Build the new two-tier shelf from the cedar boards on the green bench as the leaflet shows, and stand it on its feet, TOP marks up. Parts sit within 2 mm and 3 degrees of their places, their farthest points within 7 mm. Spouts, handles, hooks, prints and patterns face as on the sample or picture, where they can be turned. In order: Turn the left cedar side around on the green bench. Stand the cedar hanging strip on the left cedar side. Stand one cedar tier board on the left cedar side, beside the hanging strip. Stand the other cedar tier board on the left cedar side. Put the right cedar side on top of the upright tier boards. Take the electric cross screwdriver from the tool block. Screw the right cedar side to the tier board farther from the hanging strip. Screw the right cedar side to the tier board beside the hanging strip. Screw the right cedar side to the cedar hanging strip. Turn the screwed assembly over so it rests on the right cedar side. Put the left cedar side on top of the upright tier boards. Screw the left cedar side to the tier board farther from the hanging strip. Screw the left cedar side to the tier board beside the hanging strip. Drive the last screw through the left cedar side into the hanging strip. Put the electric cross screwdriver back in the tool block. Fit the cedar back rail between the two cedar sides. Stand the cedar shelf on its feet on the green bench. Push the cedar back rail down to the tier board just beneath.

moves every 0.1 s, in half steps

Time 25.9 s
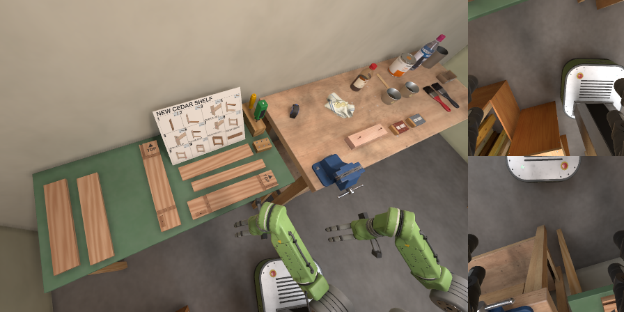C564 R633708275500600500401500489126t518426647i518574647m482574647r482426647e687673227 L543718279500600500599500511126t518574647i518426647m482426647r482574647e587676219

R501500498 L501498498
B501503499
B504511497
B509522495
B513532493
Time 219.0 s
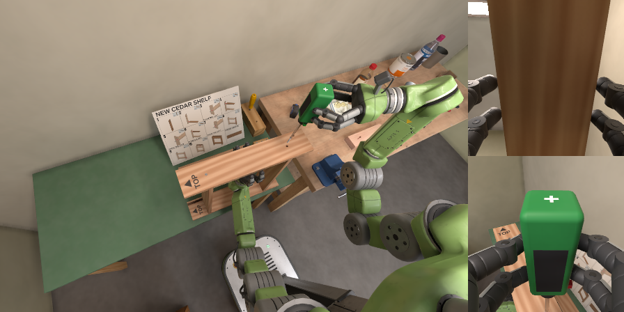C564 R561602338406533505504496600034t518479645i518529647m482528647r482477644e622655314 L528658324500400500460500591094t519555647i518445647m482446647r482555647e536708248

R509498484
R516498471
R520498465e512506498 Le499498503
R519496467e511506503
R512498480e506502503
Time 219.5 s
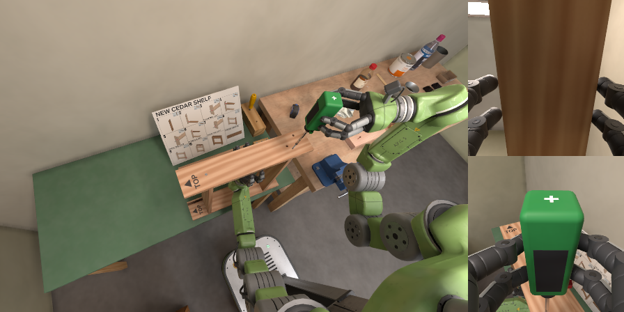C564 R565602332406533506505496600034t518479645i518529647m482528647r482477644e624656313 L528658324500400500460500591094t519555647i518445647m482446647r482555647e536708248

R502498492e502500504
Re499500503
hold
Lt500497500i500503500m500502500r500497500
L499498498t500495500i500505500m500504500r500495500
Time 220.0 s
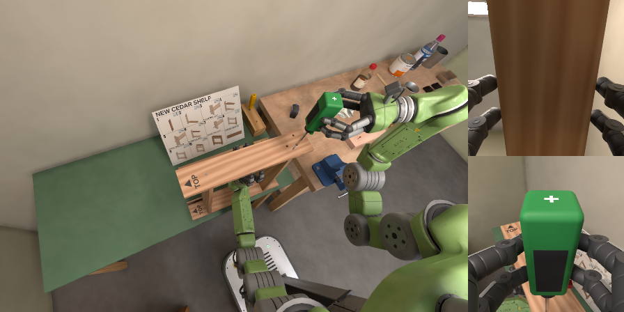C564 R565602332406533505504496600034t518479645i518529647m482528647r482477644e625657314 L528658324500400500460500591091t519554647i518446647m482446647r482554647e536708248

Li500505500
Li500505500m500505500r500495500
Lt500503500i500501500m500500499r500499500
Lt500493500i500514500m500513500r500487500
Lt500483499i500528498m500527498r500473498
Lt500475497i500538494m500537495r500462494
Lr500462494
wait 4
L498498496
Rr499552462
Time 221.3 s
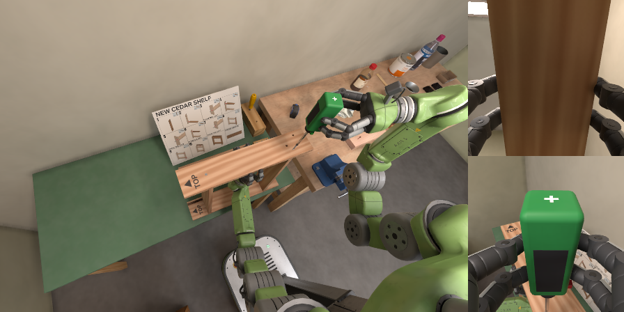C564 R565602332406533505504496600034t518479645i518529647m482528647r482477644e625656314 L527658325500400500460500591083t519550647i518451646m482451646r482550646e536708249

hold
L501498497
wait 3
Lt500483499i500528497m500527497r500472497
Lt500488500i500521499m500520499r500478499
L499498498t500491500i500517500m500516500r500483500
Lt500494500i500513500m500512500r500486500
Lt500495500i500511500m500510500r500488500
L500500496t500496500i500509500m500508500r500490500
Lt500497500i500507500m500507500r500491500
Lm500506500r500492500
Lt500497500i500506500m500505500r500493500
Lt500498500
R499498498 Li500505500m500504500
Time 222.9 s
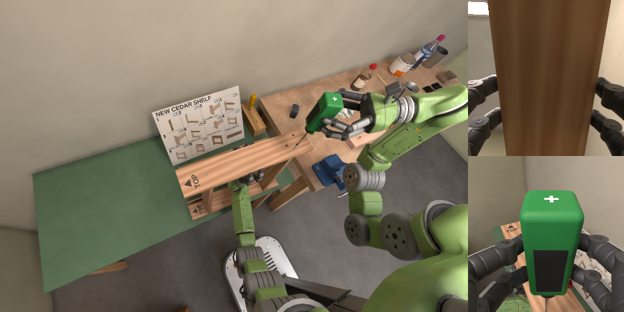C564 R565602332406533505504496600034t518479645i518529647m482528647r482477644e625656314 L527658325500400500460500591085t519551647i518450647m482450647r482551646e536708249

R493498508 Lr500494500
R486500521
R485502526499500498500
R485502524 Li500505500
R490498512500502500500
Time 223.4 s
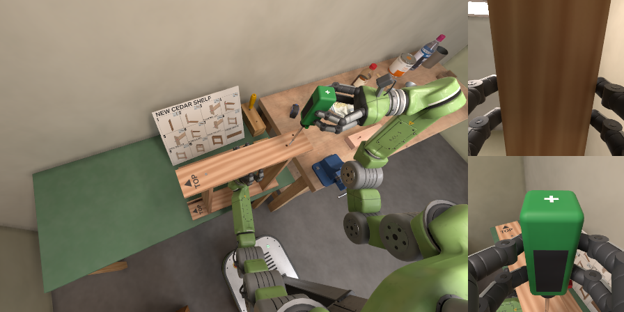C564 R562603337406534505504496600034t518479645i518529647m482528647r482477644e622656315 L527658325500400500460500591086t519551647i518450647m482450646r482551646e536708249

hold
hold
hold
R500498496
R500500496
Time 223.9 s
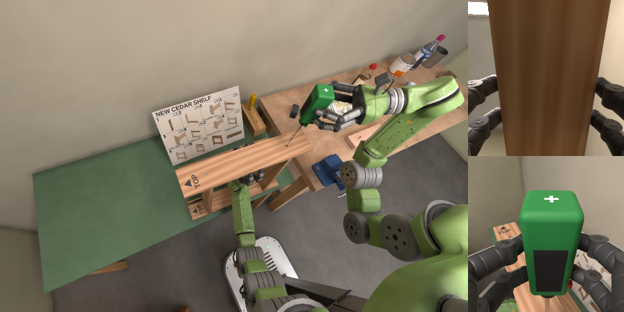C564 R562603338406534506505497600034t518479645i518529647m482528647r482477644e622656315 L527658325500400500460500591086t519551647i518450646m482450646r482551646e536708249

R500512496
R500524496501498502500
R500528496
R501526497
R499520498
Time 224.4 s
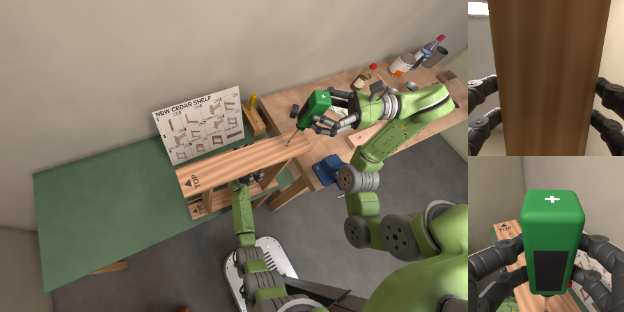C564 R562607337406532505504496600034t519479644i518529647m482528647r482477644e623661313 L527658325500400500460500591086t519551647i518450646m482450646r482551646e536708249

R498520505i500442460m500443460r500551465
R497520511
hold
hold
hold
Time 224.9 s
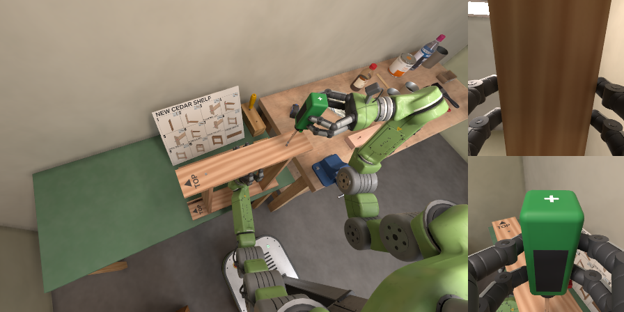C564 R561610338406533505504496600034t519479645i518529647m482528647r482477644e622663312 L527658325500400500460500591086t519552647i518450646m482450646r482552646e535708249

hold
hold
hold
hold
hold
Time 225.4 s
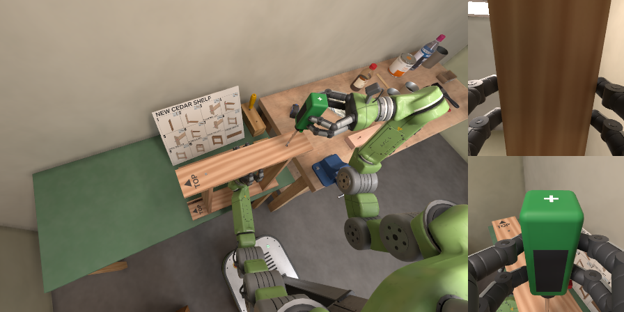C564 R561610338406533505504496600034t518479645i518529647m482528647r482477644e622663313 L527658325500400500460500591086t519552647i518450646m482450646r482552646e536708249

R500500496
hold
hold
R499502498
hold
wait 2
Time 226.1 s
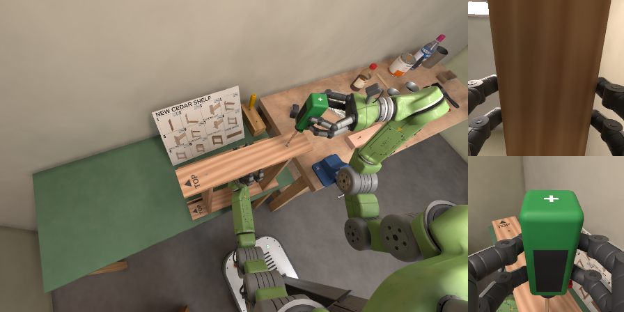C564 R562610338406533505504496600034t519479645i518529647m482528647r482477644e622663312 L527658325500400500460500592086t519552647i518450646m482450646r482552646e536708249

hold
hold
R499504498
hold
R498504501
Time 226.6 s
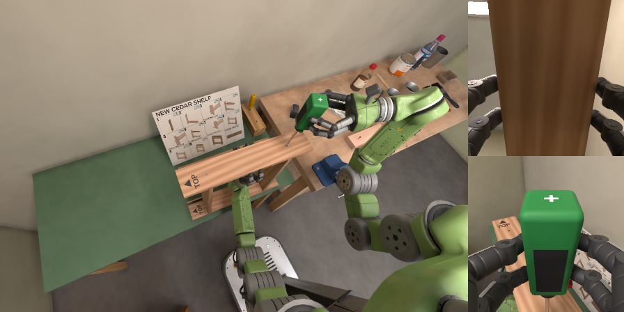C564 R562610338406533505504496600034t519479645i518529647m482528647r482477644e623663312 L527658325500400500460500591086t519552647i518450646m482450646r482552646e536708249

hold
hold
R497506499
hold
hold
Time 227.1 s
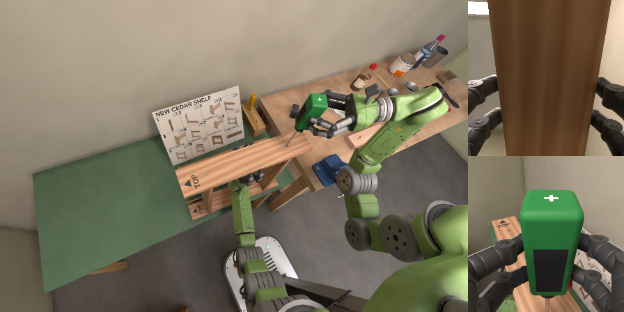C564 R561610338406533505504496600034t519479645i518529647m482528647r482477644e622663312 L527658325500400500460500591086t519552647i518450646m482450646r482552646e535708249

hold
hold
R498504501
hold
R498506501497502499500
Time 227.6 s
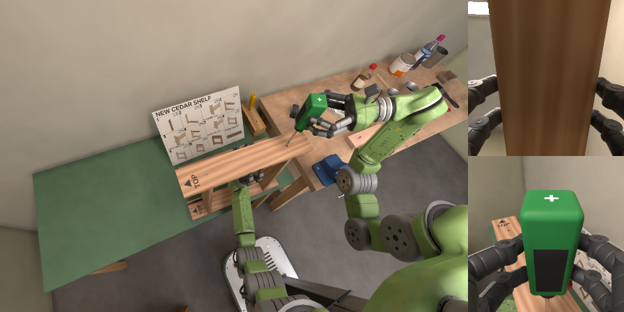C564 R561610338406533505504496600034t519479645i518529647m482528647r482477644e622663312 L527658325500400500460500591086t519552647i518450646m482450646r482552646e535708249

R498512501
R497516504
R497518506
R496520509496502500500
R496522509
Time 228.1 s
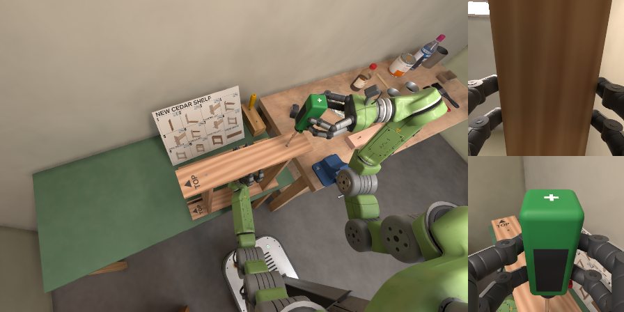C564 R561611338406533505504496600034t519479645i518529647m482528647r482477644e622664312 L527658324500400500460500591086t519552647i518450646m482450646r482552646e535708249

R496522509
R496524509
hold
hold
R496524509
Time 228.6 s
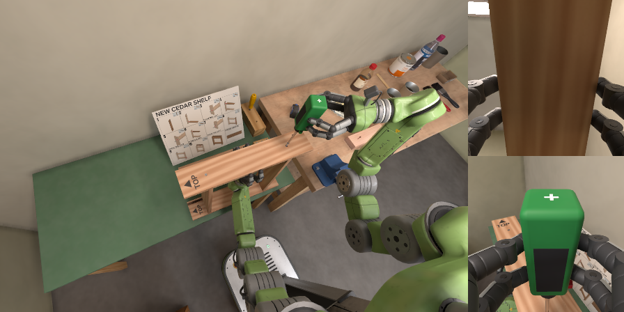C564 R561611338405532505503496600034t519479644i518529647m482528646r482477644e623664312 L527658324500400500460500591086t519552646i518450646m482450646r482552646e535708249

hold
hold
R495522512
hold
hold
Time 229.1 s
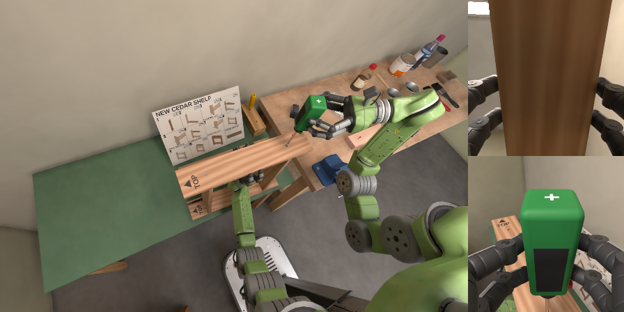C564 R561612338405532505503496600034t519479644i518529647m482528647r482477644e623665312 L527658324500400500460500591086t519552646i518450646m482450646r482552646e535708249

hold
hold
hold
R497520506
R498520505
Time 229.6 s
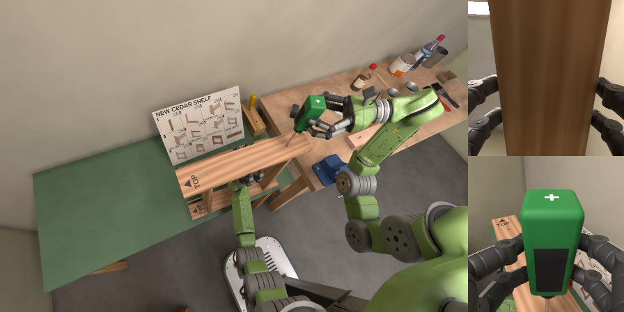C564 R561612338405532504503496600034t519479644i518529647m482528647r482477644e622665312 L527658324500400500460500591086t519552646i518450646m482450646r482552646e535708249

hold
R498520508
hold
R498520508
hold
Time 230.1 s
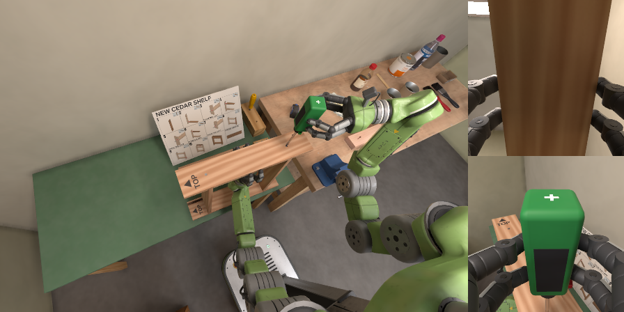C564 R562613338405532504503496600034t519479644i518529647m482528647r482477644e623665311 L527658324500400500460500591086t519552646i518450646m482450646r482552646e535708249

hold
R497520506
R497520506
hold
R496520509
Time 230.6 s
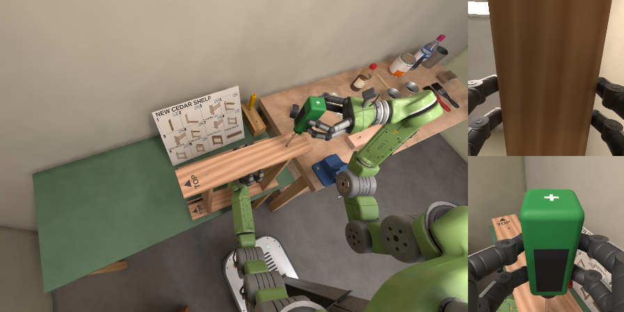C564 R562613338405532504503496600034t519479644i518529647m482528647r482478644e623666311 L527658324500400500460500591086t519552646i518450646m482450646r482552646e535708249

hold
hold
hold
hold
hold
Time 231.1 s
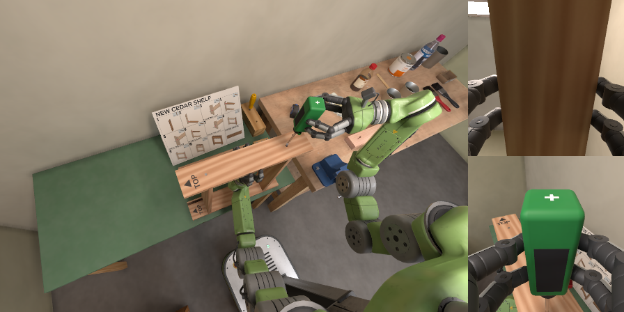C564 R562614338405532504503496600034t519479644i518529647m482528647r482477644e623666311 L527658324500400500460500591086t519552646i518450646m482450646r482552646e535708249

hold
R498518505
R500518504
R500518504
R498518505
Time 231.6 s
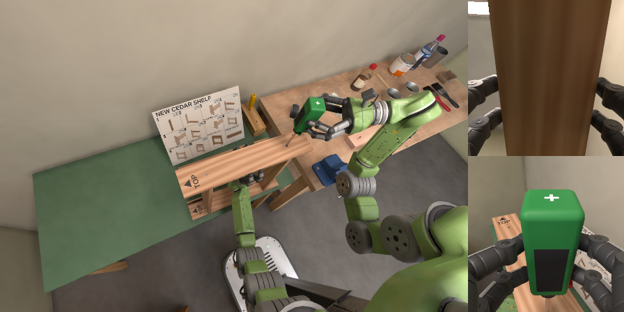C564 R562614338405532504503496600034t519479644i518529647m482528647r482478644e623666311 L527658324500400500460500591086t519552646i518450646m482450646r482552646e535708249

R497518506
R497518506
R497518506
R497518506496504497500
hold
